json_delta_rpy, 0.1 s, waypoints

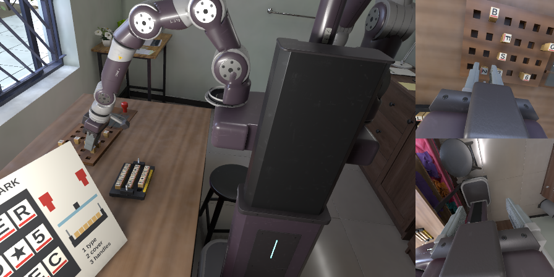R 306 -167 279, 0 0 -100, 0 -100 0, 94. L 75 642 50, 3 34 -94, 100 -8 0, 26. Base. Camera -739 223 661, 84 1 -54, 8 -99 10

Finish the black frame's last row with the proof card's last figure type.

{"right": {"position": {"x": 0.0, "y": -0.3, "z": -0.1}}, "left": {"position": {"x": -0.4, "y": -0.4, "z": -4.8}, "rotation": {"roll": 0.1, "pitch": -0.3, "yaw": 0.0}}, "base": {"forward": -0.1, "left": -0.2, "turn_left": 0.0}}
